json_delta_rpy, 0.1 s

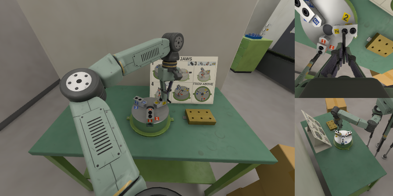R 693 33 182, -17 -2 -98, 58 -81 -9, 7. Base. Camera 240 20 528, 76 18 -63, 23 -97 0

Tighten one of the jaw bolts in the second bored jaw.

{"arm": {"position": {"x": 1.2, "y": -0.5, "z": -1.1}, "grip": 0.00}}
